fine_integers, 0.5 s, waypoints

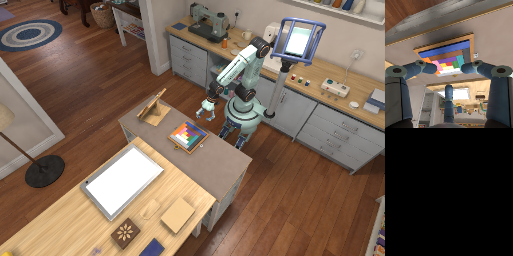R 339 -105 1007, 37 -11 -92, 69 70 19, 51, tips 0 -33 134, 29 17 134, -29 17 134. Base. Camera 1125 480 2126, -47 -41 -79, -66 76 0
33880,-10524,100705,10784,25293,596,5062,0,-3308,13372,2905,1708,13406,-2869,1658,13366,0,0,0

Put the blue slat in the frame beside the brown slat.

done
